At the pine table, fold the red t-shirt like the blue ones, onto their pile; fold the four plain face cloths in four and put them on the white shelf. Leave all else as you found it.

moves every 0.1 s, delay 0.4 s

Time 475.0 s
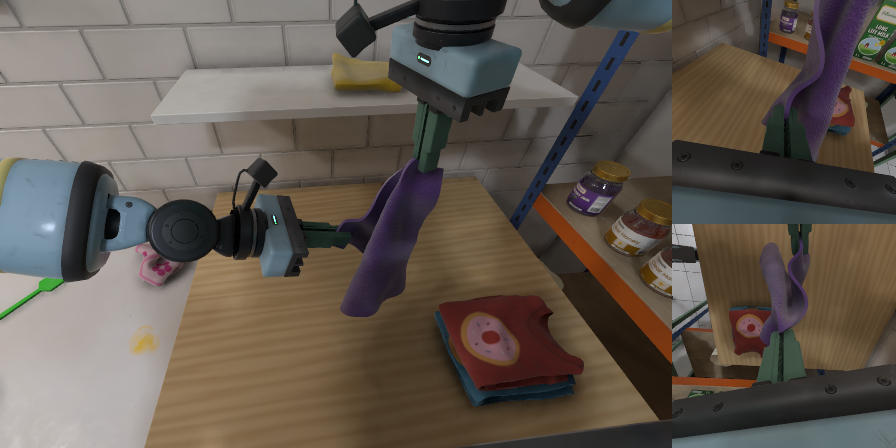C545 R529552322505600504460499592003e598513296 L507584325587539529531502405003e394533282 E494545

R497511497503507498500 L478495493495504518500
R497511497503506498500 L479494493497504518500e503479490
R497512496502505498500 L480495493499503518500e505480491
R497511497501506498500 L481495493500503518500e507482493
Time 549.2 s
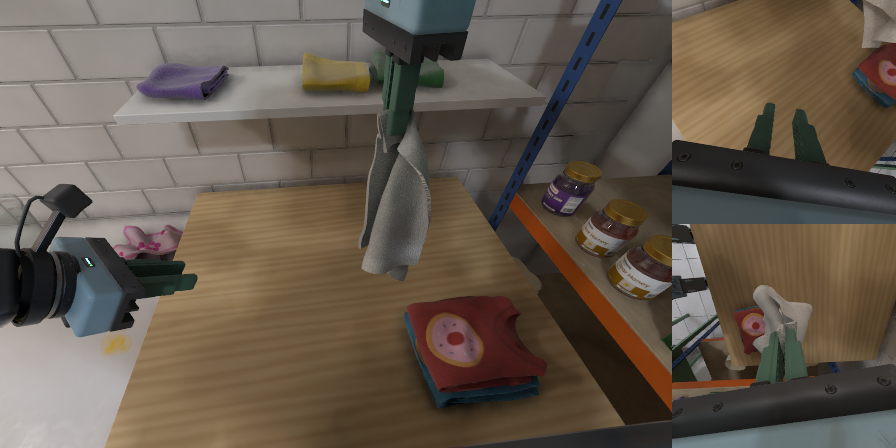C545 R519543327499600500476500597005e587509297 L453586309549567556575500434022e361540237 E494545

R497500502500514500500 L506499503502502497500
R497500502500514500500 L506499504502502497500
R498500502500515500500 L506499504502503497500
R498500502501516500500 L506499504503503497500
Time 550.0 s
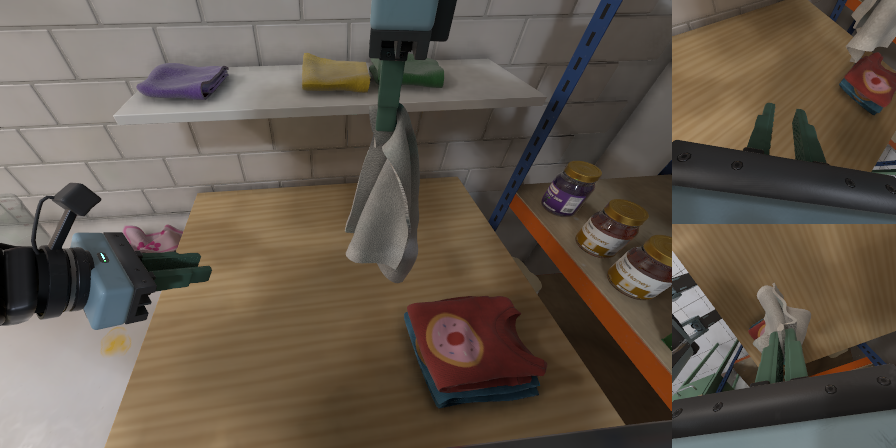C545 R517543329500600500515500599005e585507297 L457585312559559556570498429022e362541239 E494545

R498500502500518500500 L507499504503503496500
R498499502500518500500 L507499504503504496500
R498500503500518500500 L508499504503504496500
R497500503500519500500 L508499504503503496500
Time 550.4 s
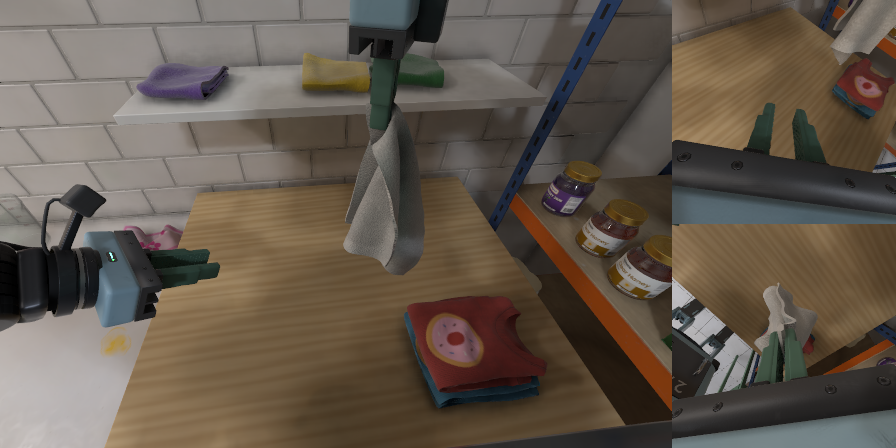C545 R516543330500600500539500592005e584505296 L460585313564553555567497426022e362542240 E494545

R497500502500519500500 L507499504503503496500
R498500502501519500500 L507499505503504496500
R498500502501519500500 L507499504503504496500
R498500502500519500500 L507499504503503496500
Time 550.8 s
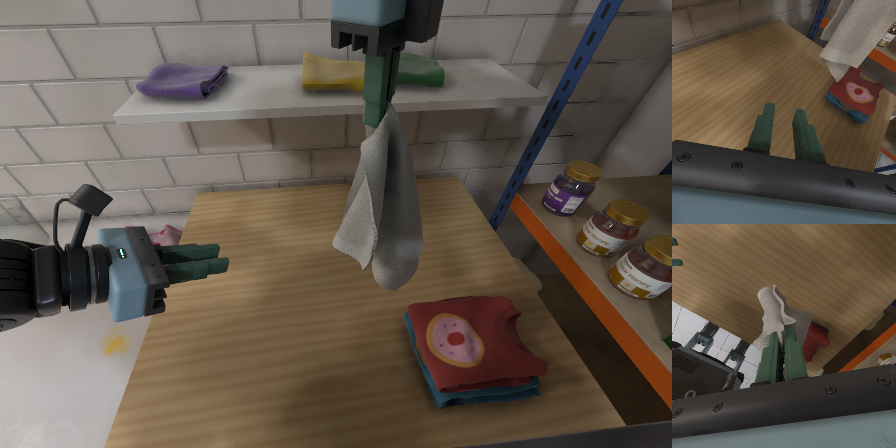C545 R515542331500600500562500578005e582503295 L464584315570546554562496422022e363543243 E494545

R498500502500519501500 L507499504503503496500
R498500502500518501500e497494497 L507499504503504496500
R499500502500518500500 L507498504503504496500
R498499502500518500500 L507498504503503496500
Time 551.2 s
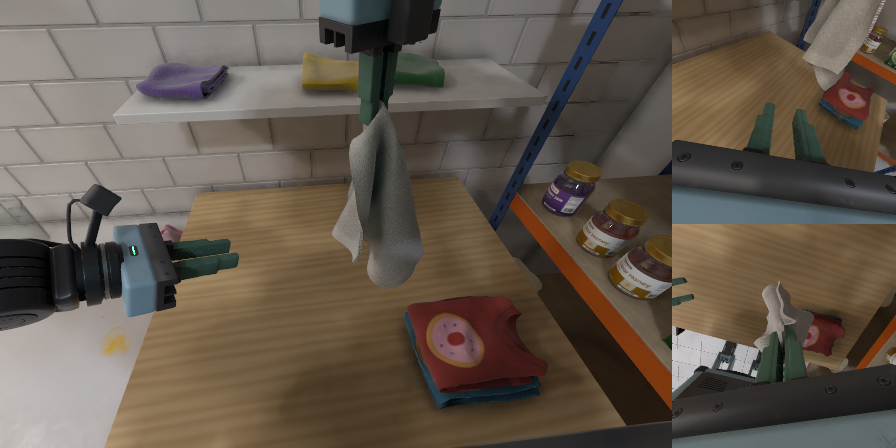C545 R514542332500600501582499558005e580502295 L467584317576540552558496419022e364544246 E494545

R498501502500517500500 L507500504503503496500
R498500502500516500500 L506499504503503496500
R499500502500516500500 L505499504503503497500
R499500501500516500500 L506500503502503497500
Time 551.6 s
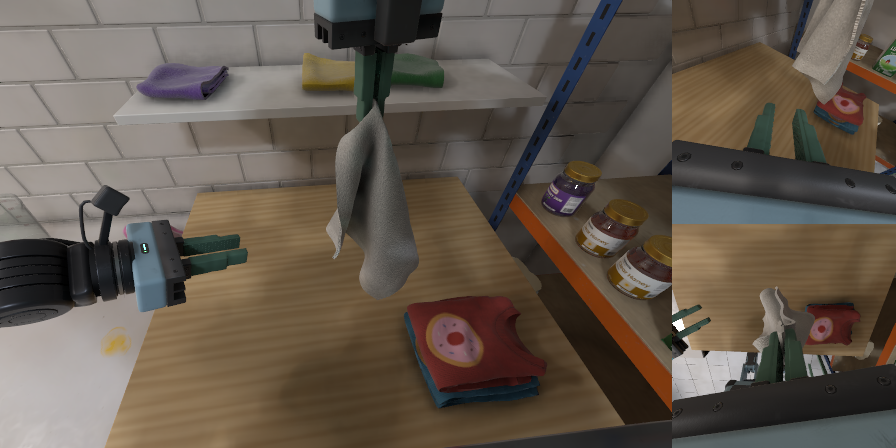C545 R513543333500600501594500533005e579500294 L470584319581532550553497415022e365545249 E494545

R499499501500515500500 L506499503502503497500
R499499501500514500500 L505499503502502497500
R499500501500514500500 L505499503502502497500
R499500501500514500500 L505500503502502497500
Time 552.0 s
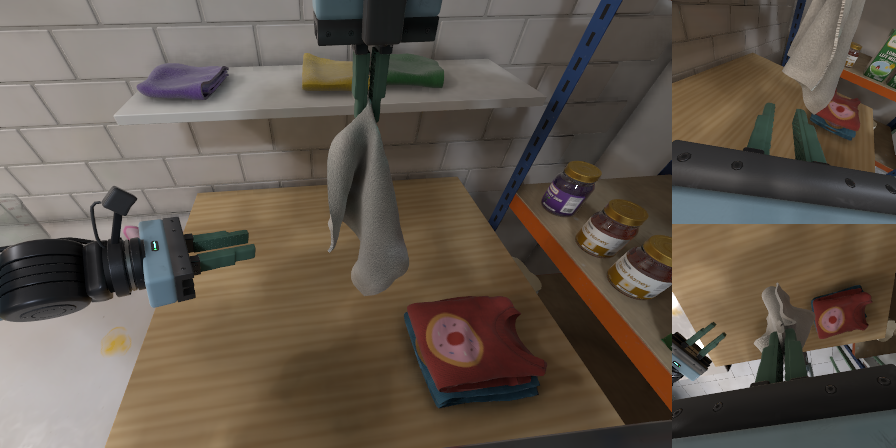C545 R513543334500600501600500509005e578499293 L473583321584526547549498413022e367546252 E494545

R499500502500513500500 L505499503503503497500
R499500501500512500500 L505499502502503497500
R499500501500512500500 L504499502502502497500
R500500501500512500500 L504499502502502497500
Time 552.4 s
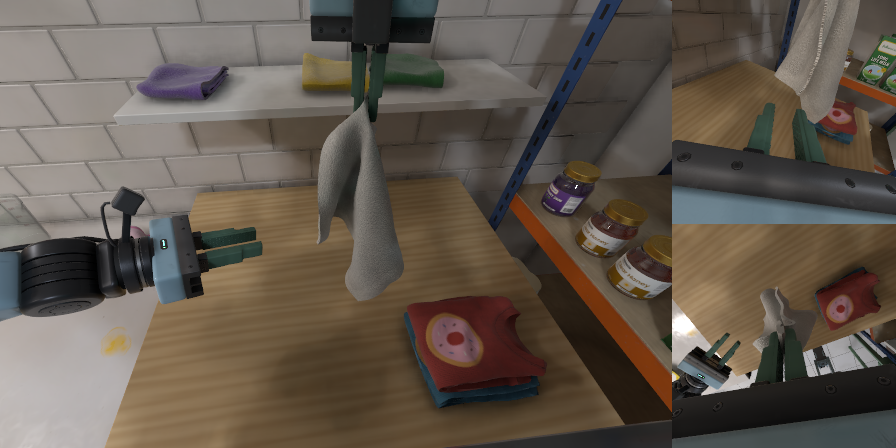C545 R512543334500600500599500487005e577498293 L475583322587520545546498411022e368547255 E494545

R500500501500511500500 L504499502502502498500
R500499501500507500500 L503499502501501499500
L501500501
hold
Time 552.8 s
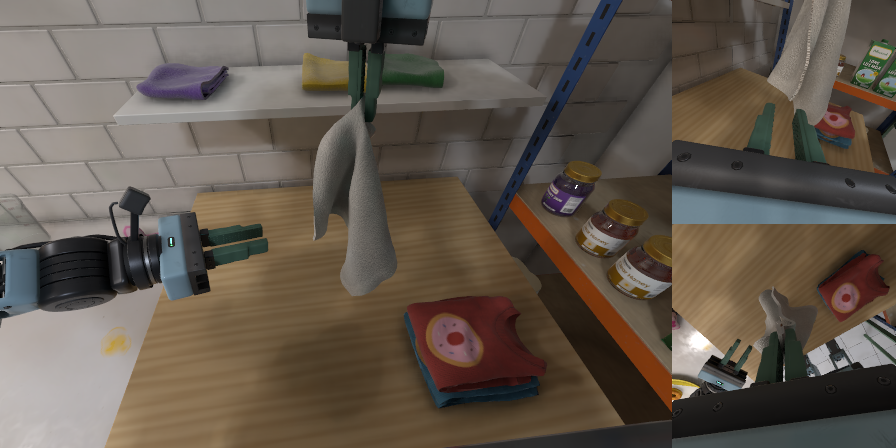C545 R512543334500600500595500469005e575497292 L477583324590515542542499409022e370548258 E494545

hold
hold
hold
hold
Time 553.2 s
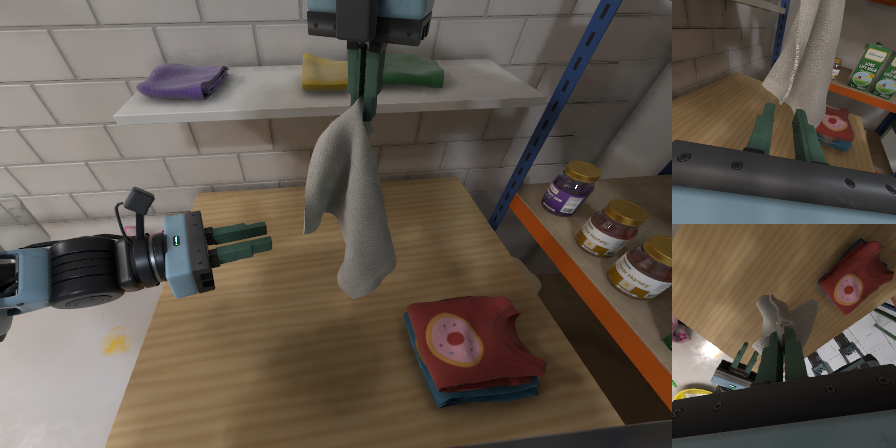C545 R512543335500600500591500459005e575497292 L478582324591512540541500409022e370548259 E494545

hold
hold
hold
hold
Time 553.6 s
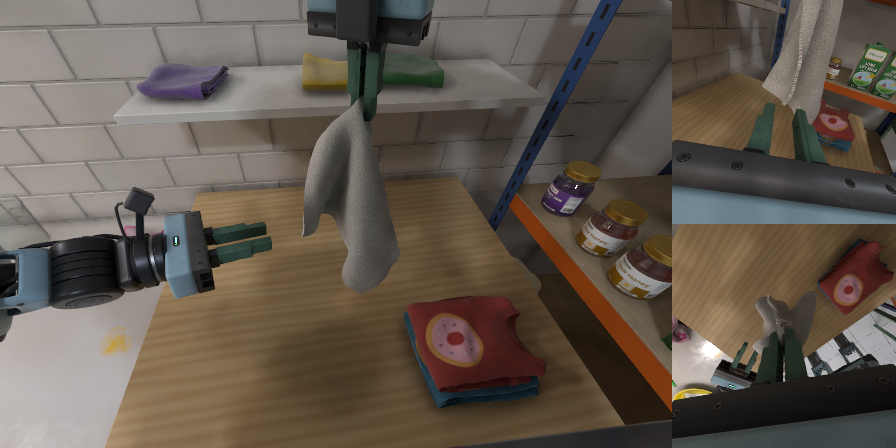C545 R512543335500600500591500459005e575497292 L478582324591512541541500409022e370548259 E494545

hold
hold
hold
hold
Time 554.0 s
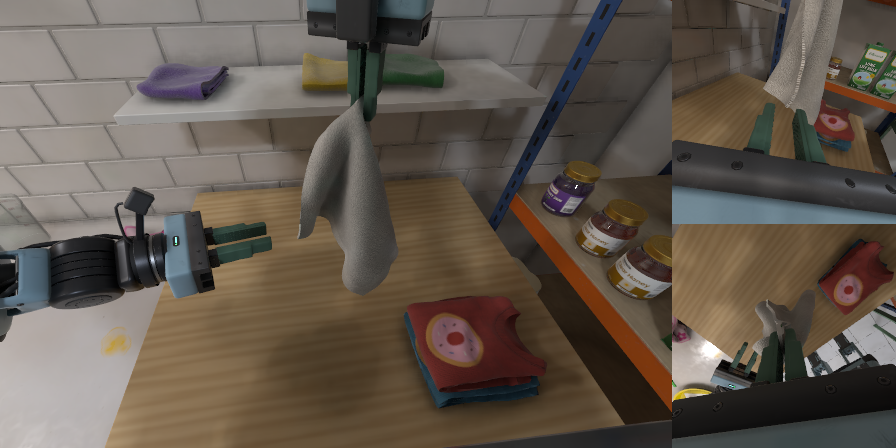C545 R512543335500600500591500460005e575497292 L478582324591512541541500409022e370548259 E494545

hold
hold
hold
hold
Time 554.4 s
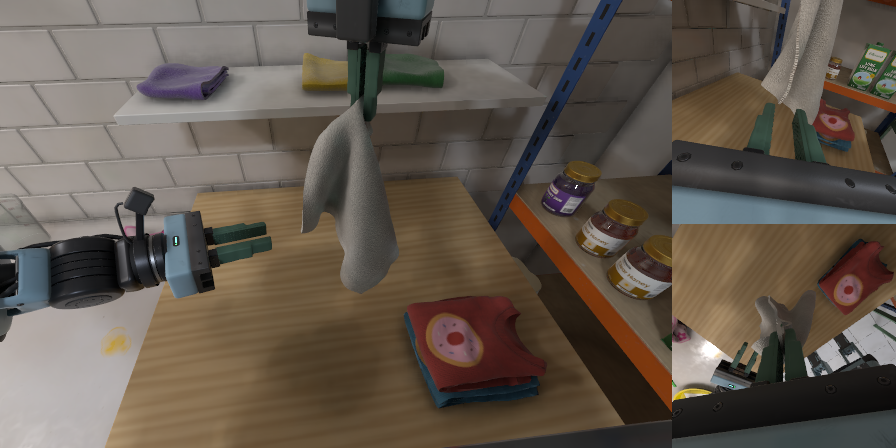C545 R512543335500600500591500460005e575497292 L478582324591512541541500409022e370548259 E494545

hold
hold
hold
hold
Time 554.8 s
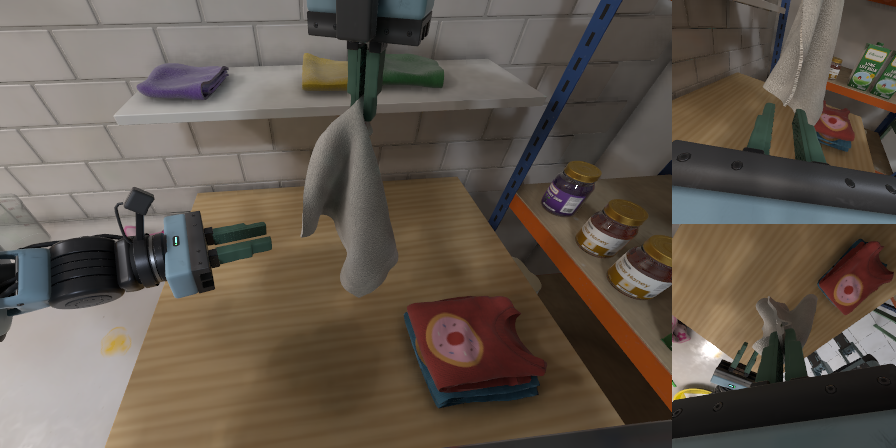C545 R512543335500600500591500460005e575497292 L478582324591512541541500409022e370548259 E494545

hold
hold
hold
hold
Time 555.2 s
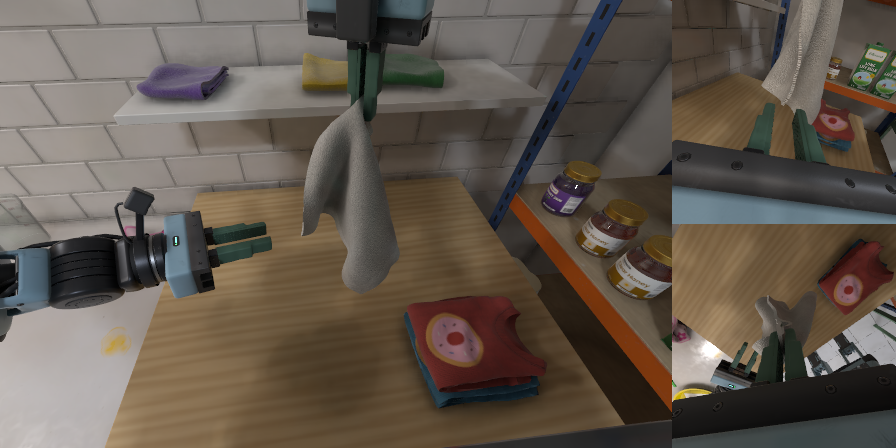C545 R512543335500600500591500460005e575497292 L478582324591512541541500409022e370548259 E494545

hold
L507499501
L514499503
L519500505
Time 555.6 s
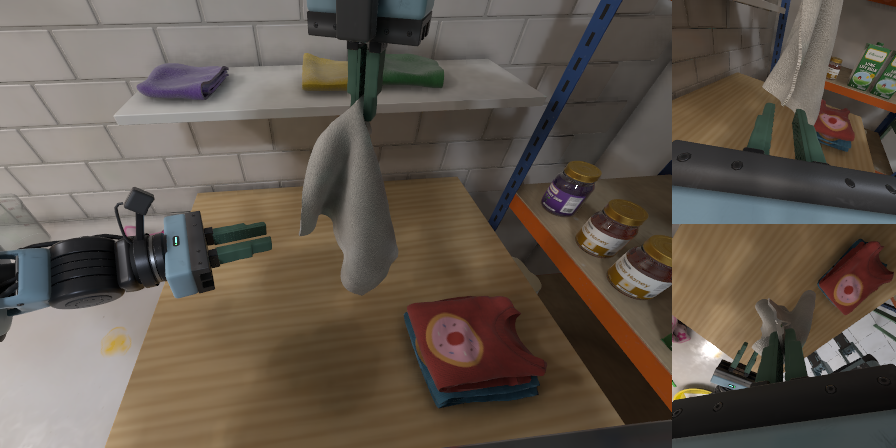C545 R512543335500600500591500460005e575497292 L478582324591512541541500409022e370548259 E494545

L521500507
L521501508
L520502509
L518502509
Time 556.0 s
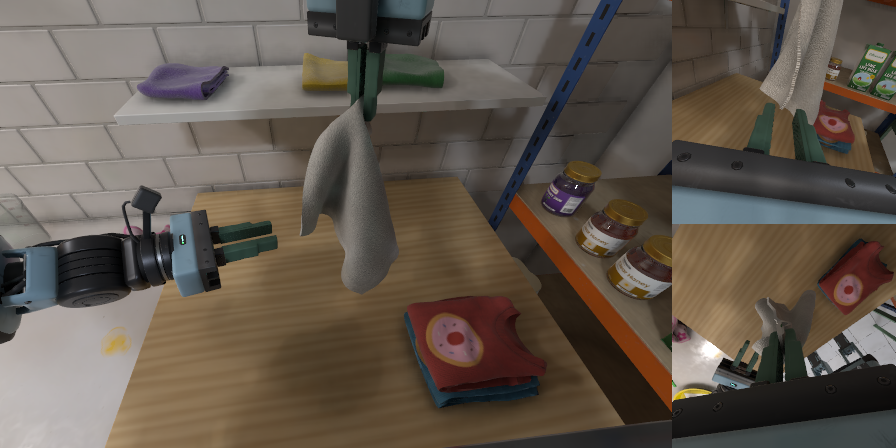C545 R512543335500600500591500460005e575497292 L481582325591512540541500409022e372550261 E494545

L515502508
L509502504
hold
hold
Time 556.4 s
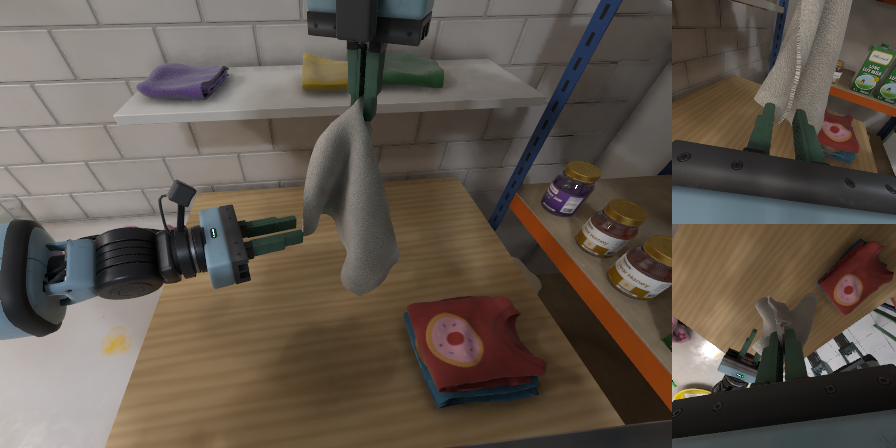C545 R512543335500600500591500460005e575497292 L490582328591512540541500409022e377557267 E494545

hold
hold
hold
hold
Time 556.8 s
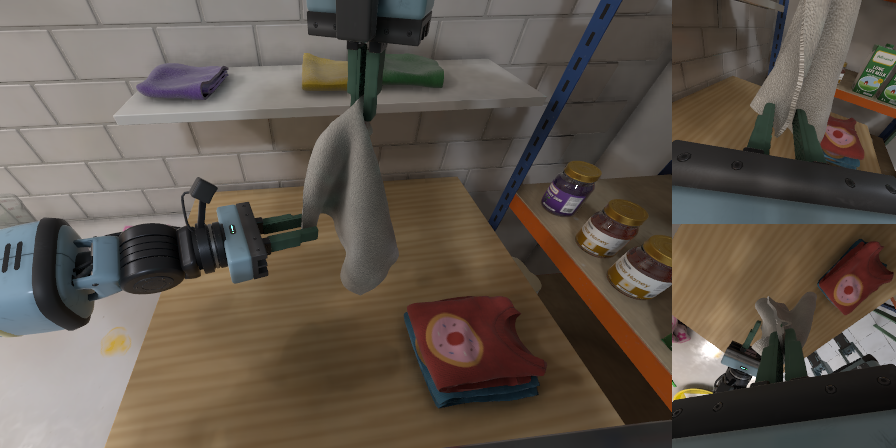C545 R512543335500600500591500460005e575497292 L494583330591512540541500409022e379561270 E494545

hold
L501500501500500500493
L502500501500500500486
L502500501
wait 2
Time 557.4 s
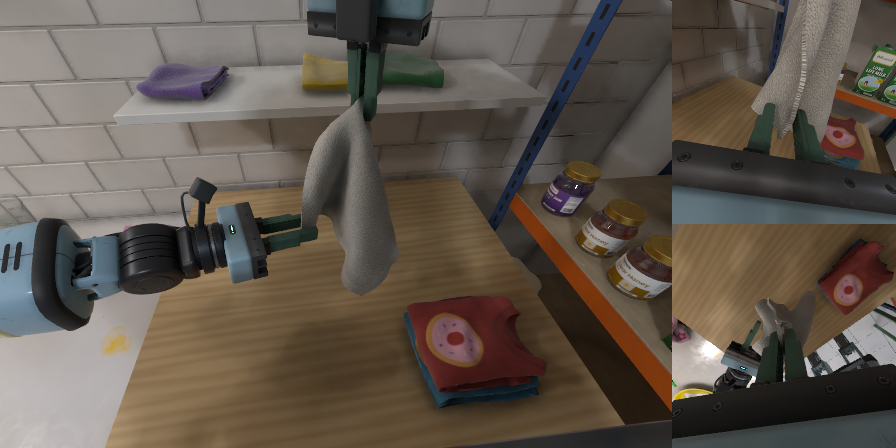C545 R512543335500600500591500460005e575497292 L494583330591512540541500409022e379561270 E494545

L500500500500500500495
hold
hold
hold
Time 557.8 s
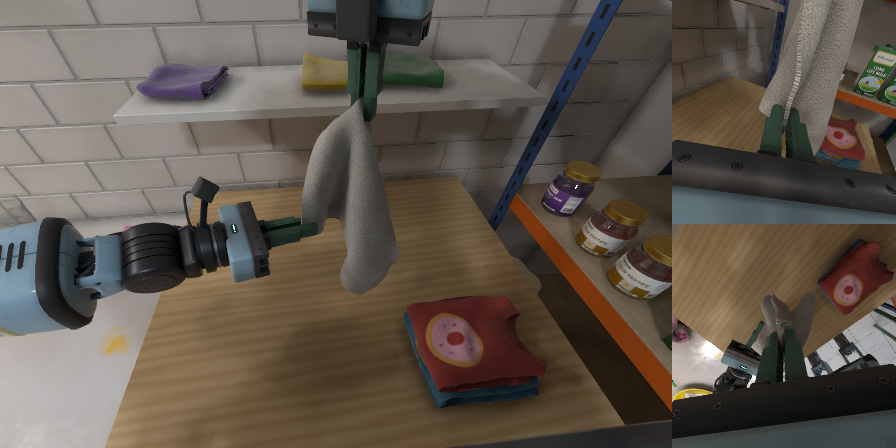C545 R512543335500600500591500460005e575497292 L495583331591512540541500409006e380561270 E494545

hold
hold
hold
hold
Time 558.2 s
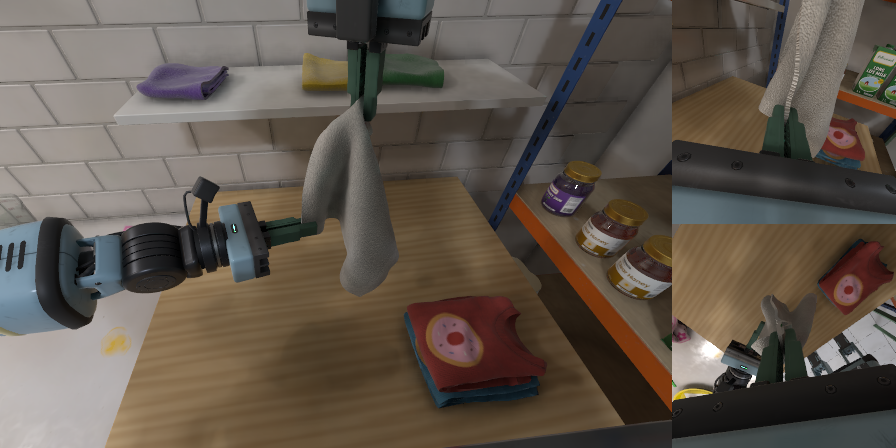C545 R512543335500600500591500460005e575497292 L495583331591512540541500409003e380561270 E494545

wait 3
R496502500 L494497500499501504500
R493504500 L487494499497502508500e498449503
R492504500 L484491500496502511500e501434502
R492504501e492499500 L484492500496502511500e507433500
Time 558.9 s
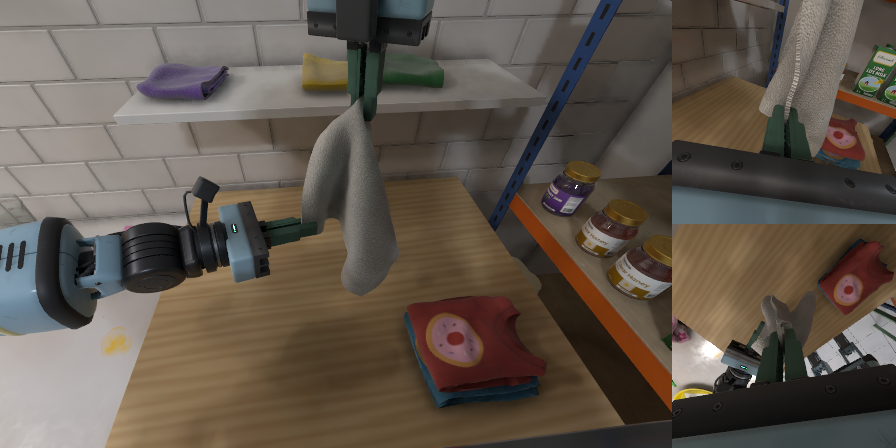C545 R512543335500600500591500460005e575497292 L495583331591512540541500409003e380561270 E494545

R491504501 L482491500496503512500e513431497
R490504501 L480489501495503513500e518430494
R490507501 L478490500494503514500e525431490
R489504501 L477486501495503515500e525439486
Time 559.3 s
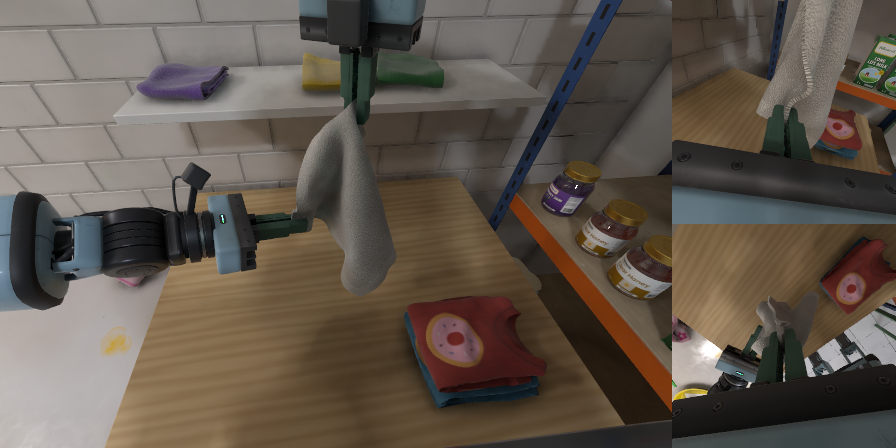C545 R509544335500600500591500460005e573497292 L491581330590522538539500408003e380544271 E494545

R489507500 L477488500495503515500e517459486
R490504500 L479488500495503514500e508475487
R490505501 L479488499495503514500e504483488
R489508501 L476488500494504516500e504486490
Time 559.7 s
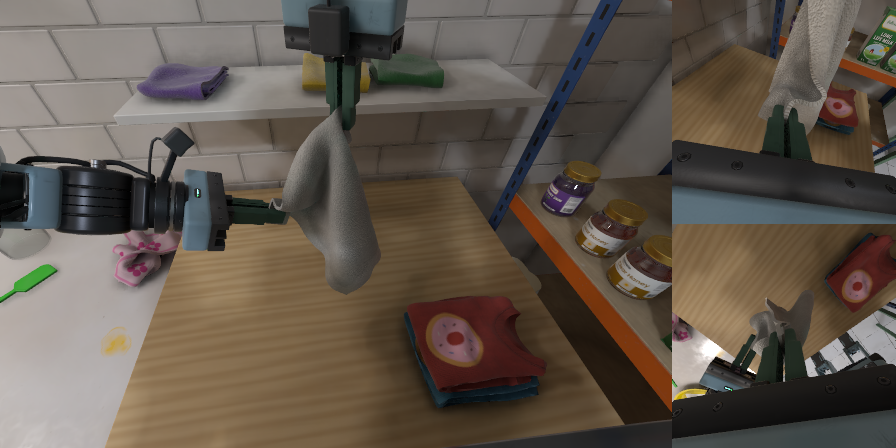C545 R505546335500600500591500460005e569498293 L483576330586540532535501406003e387515268 E494545

R487506501 L474484501494504518500e507484490
R487506501 L472483500495504519500e509483490
R487508501 L472483500497504518500e509485492
R487506501 L473481501498504518500e507488493
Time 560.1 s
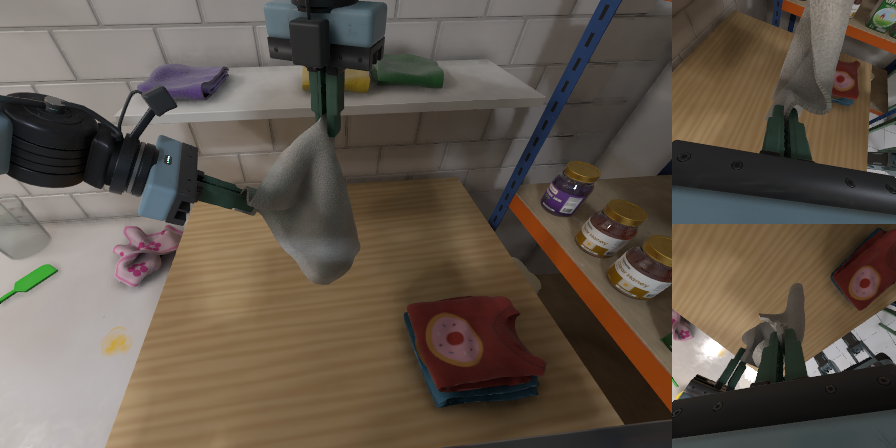C545 R501549336500600500591500460005e565499294 L473571330576560525530501405003e391502262 E494545

R487507500 L474481501498504518500e506492496
R489508500 L475484500498504517500e506494498
R489506501 L477483500498504516500e506494499
R490505501 L478483500498504515500e506495500
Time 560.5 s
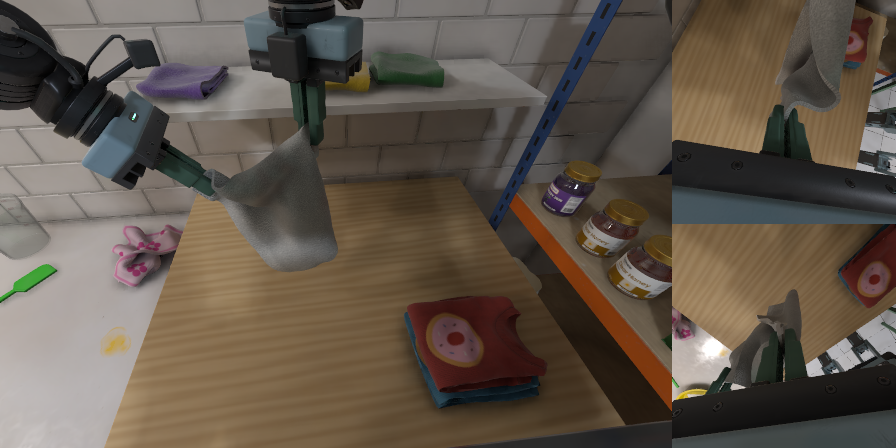C545 R495551336500600500591500459005e560501295 L461564330559579516524502403003e394495257 E494545

R490506500 L479484500498504514500e506497502
R491506500 L480485501499503513500e504499502
R491505500 L482485501499503512500e503500503
R491505501 L483486500498503512500e503501504
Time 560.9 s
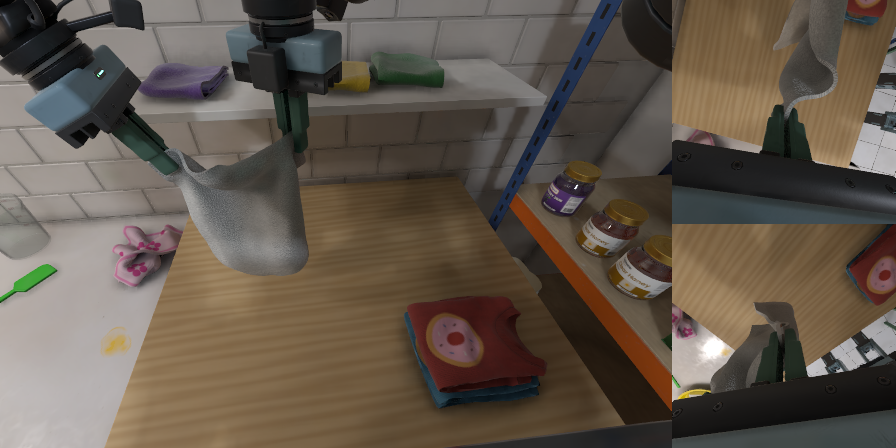C545 R490554336500600500591500459005e555503296 L450556330538592511517504402003e397492256 E494545

R493504501 L485487500499503511500e502501504
R496503500 L491493501
L497497500
hold
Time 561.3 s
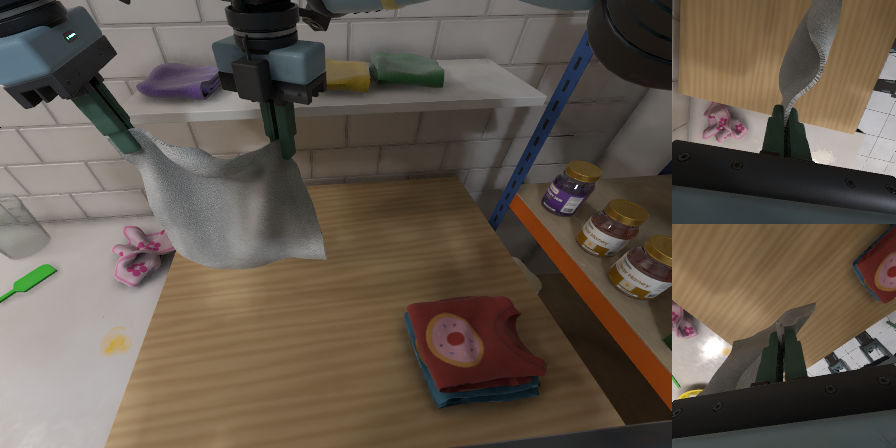C545 R486557336500600500591500460005e551504296 L442549330519598507512505401003e398491257 E494545

hold
hold
R500500500500500500510
hold
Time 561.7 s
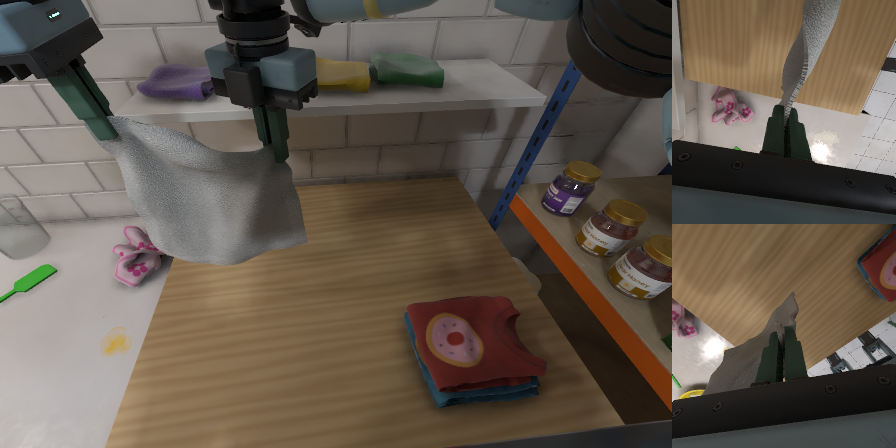C545 R484558337500600500591500459005e549505296 L437546331510599506509505401003e399491258 E494545

hold
L500500500500500501500
R501498500500500500513
R502496500
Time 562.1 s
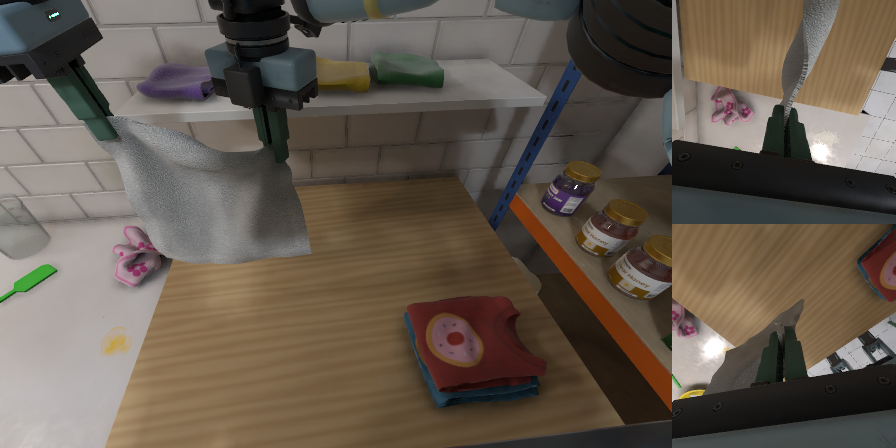C545 R484558337500600500591500460005e549505296 L437546330510599506509505401003e399491258 E494545

R503495501500498501500
R503497501501494503500 Le497504502
R503499501501490504500 L500500501
R503500501500489504500 L499500501e495506503
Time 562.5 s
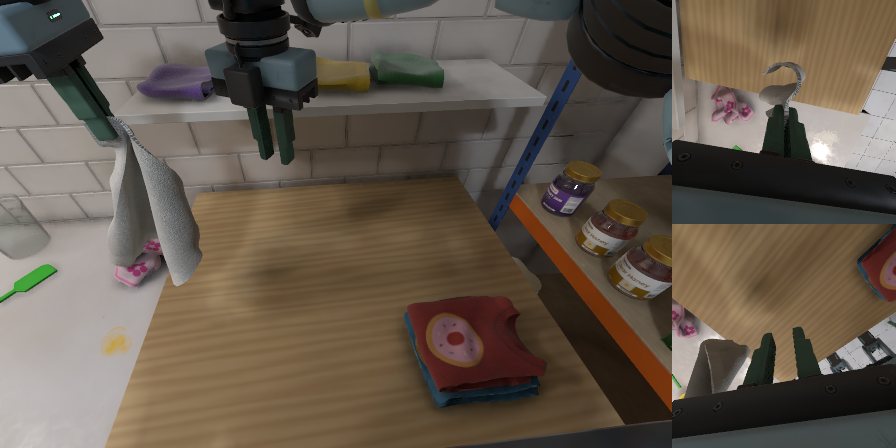C545 R484558336500600500591500460028e549505296 L437546330509599506509505401003e399491258 E494545

R502500502500489505500 L499499501e495506503
R501501502501489505500 L498500500e495506503
R502501501501488505500 L498500500e496505502
R502500501501488506500 Le496505502
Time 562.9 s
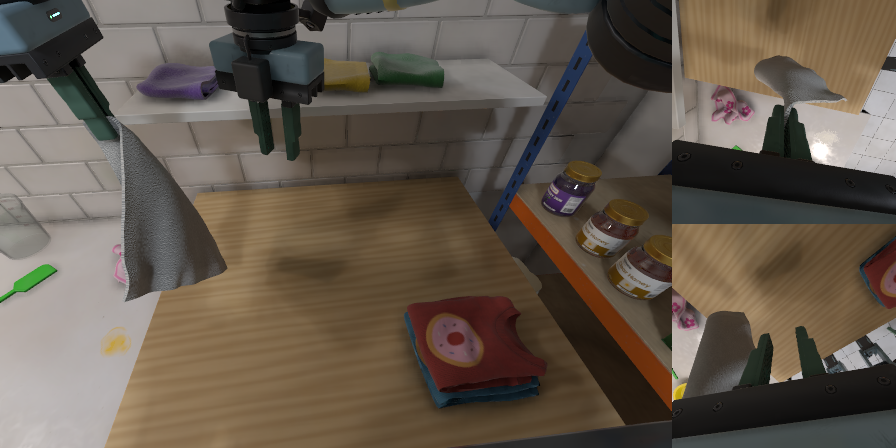C545 R485556337497600501594504467028e553505297 L437546330509599506509505401003e398492258 E494545

R501500501500487506500
R500500501501487506500 L499499501e496506503
R500500501501486506500 L498499501e495507503
R500501500501486506500 L498500500e496506503
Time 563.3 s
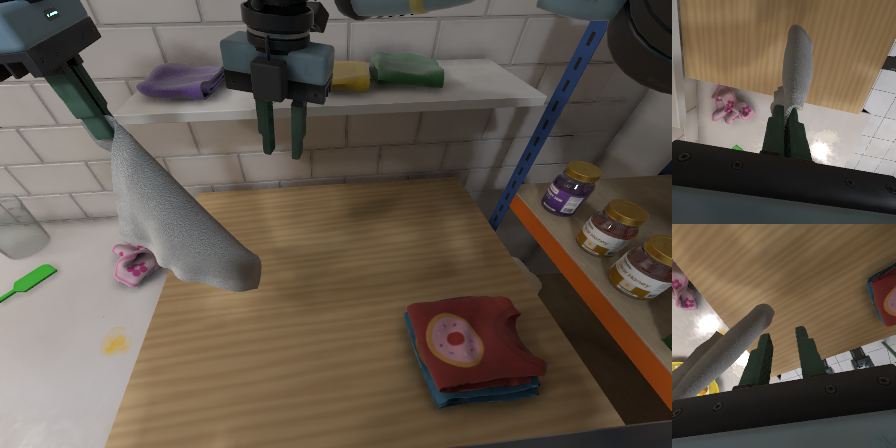C545 R486556337489599501598511484028e558506298 L437545331509599506509505401003e396494259 E494545

R498501500501486507500 L499499500e497504502
R498501501503486508500 L498499500e496505502
R497502501505486509497 L498499501e496506503
R496504501506487510500 Le497506503
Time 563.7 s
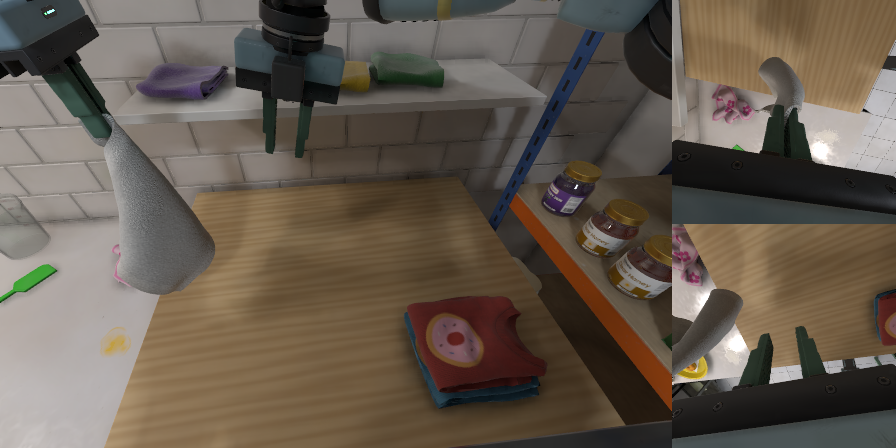C545 R486556338480598499598520504028e564508300 L436545331509599506509505401003e394497260 E494545

R495506501506487510500 L499500501
R494507501505486510500 L498500500e497505502
R493508501506485511500 L498498500e496506502
R493510500506485511500 L498499501e496507503
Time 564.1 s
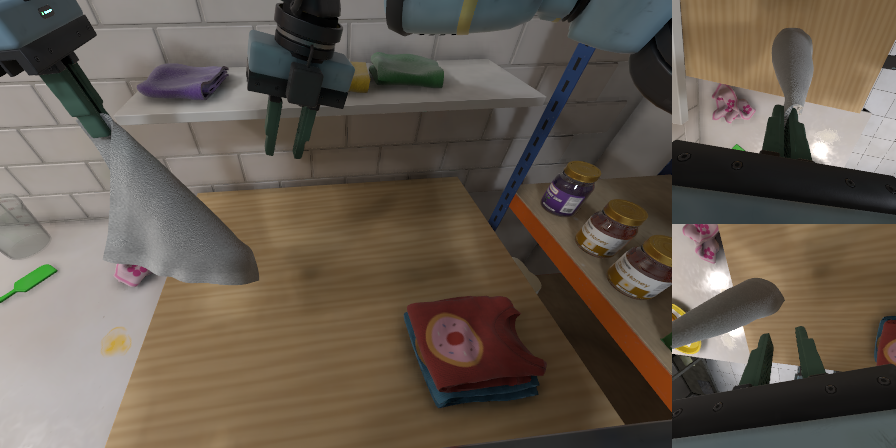C545 R485557338469595498592530526025e569512302 L435545331509599506509505401003e392499261 E494545

R493510500506486511500 Le497506503
R493510500506486511500 L498499500
R493511499506485511500 L498500500
R493510499506486511500 L498499501
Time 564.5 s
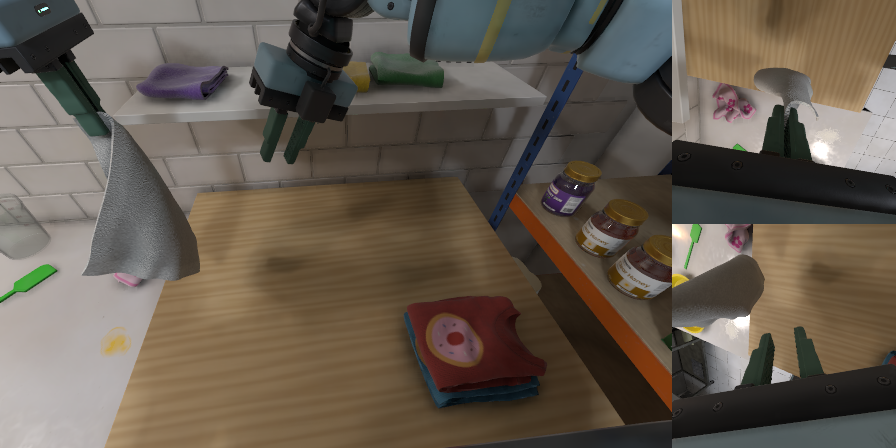C545 R483560339455589499578540547025e576518304 L435545331509599506509505401003e391501262 E494545

R494510499508488511500
R495510500511492511500 L499499500
R495509501513495510500 L498499500
R494509501514497510500 L498499500
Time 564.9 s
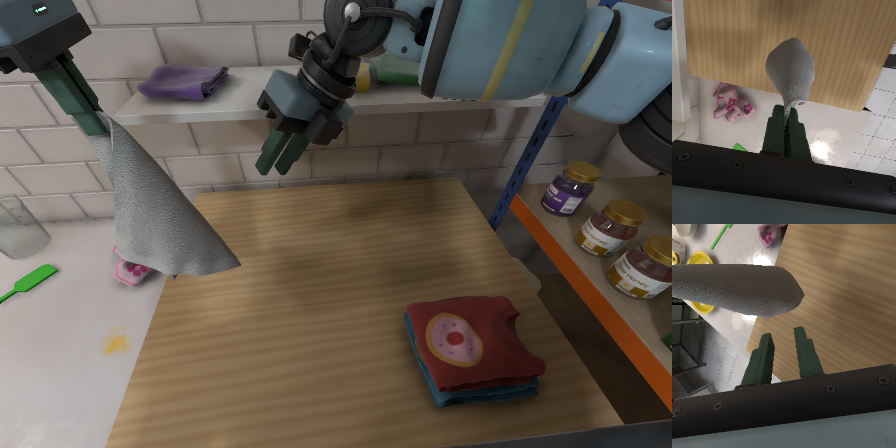C545 R480565339443582496561546564025e580528307 L434545332509599506509505401003e390503263 E494545

R494509500513497510500 L498500500
R495509500513497510500 L498500501
R496509500513497509500 L498499501
R496509500512497509500
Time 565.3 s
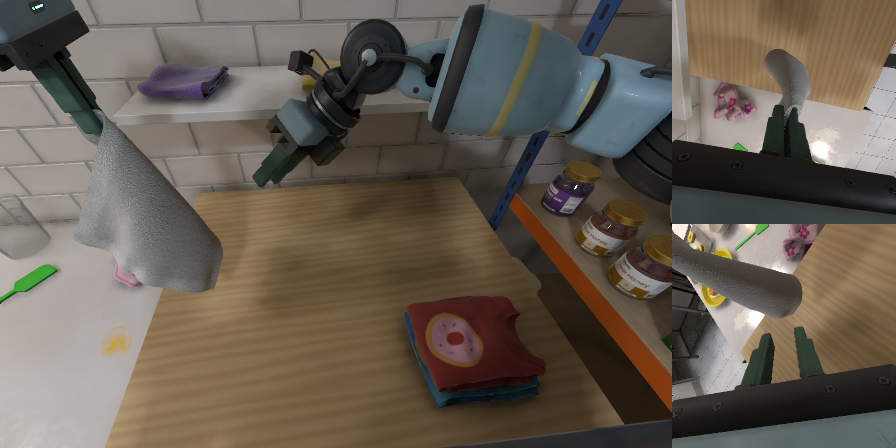C545 R477569339430571499541542581025e585536307 L433544332509599506509505401003e390503263 E494545

R496509499511496509500 L499499500
R496508499511497508500e507512499
R496507499510497508500e506510499 L499499500
R496508498510497508500e505513499 L498499500
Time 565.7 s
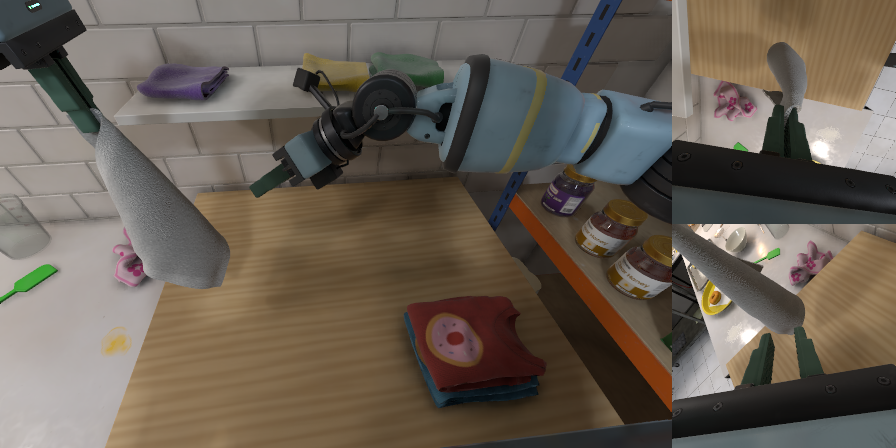C545 R475573339420560509532530590025e591542307 L432544332509599506509505401003e390503263 E494545

R497508498510498508500e505515498
R497508499510498507500 L499500500
R497507499509497507500 L499500501
R496508498509497507500
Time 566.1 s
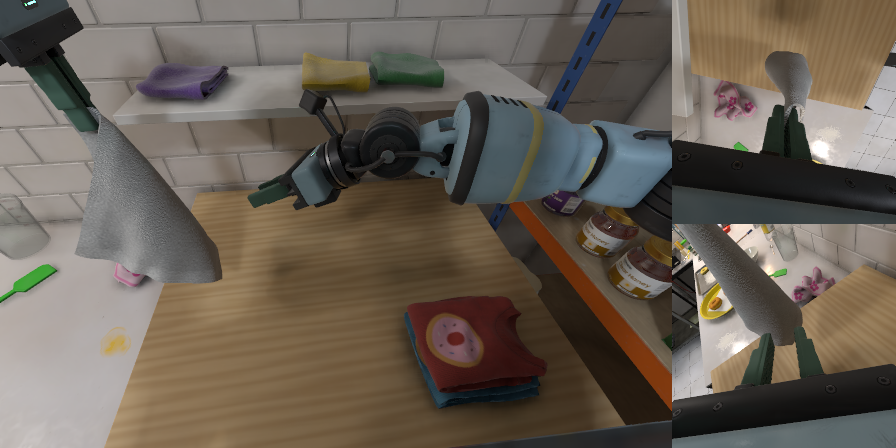C545 R473576338413547514525518595025e594547306 L432543332509599506509505401003e390503262 E494545

R497506499508498506500 L499500500
hold
hold
hold
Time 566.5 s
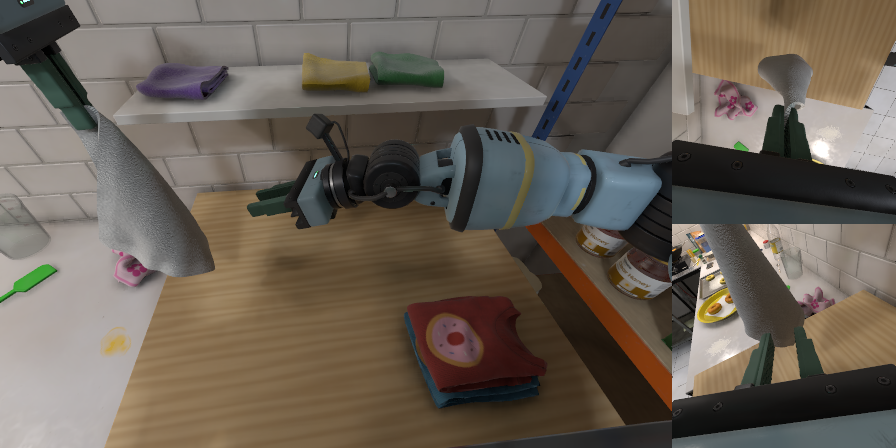C545 R472580338408535516520506598025e595554305 L431543332509599506509505401003e390503262 E494545

R500501500
hold
hold
hold
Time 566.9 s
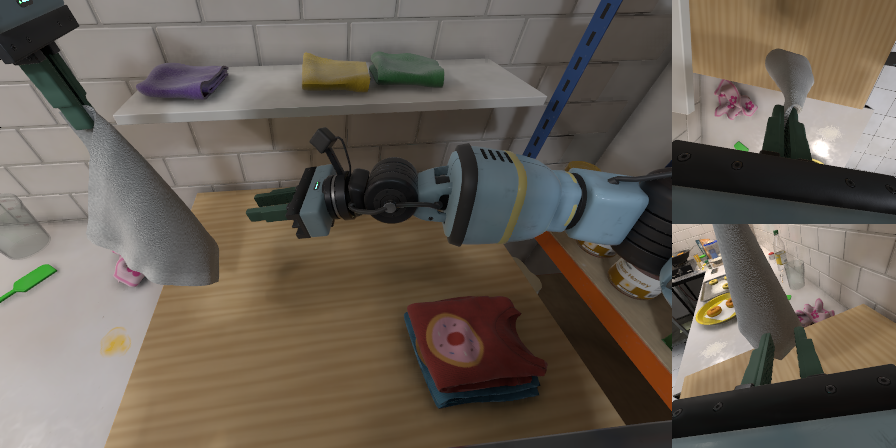C545 R471581337406529517518500598025e596558305 L431543332509599506509505401003e390503262 E494545

hold
hold
hold
hold
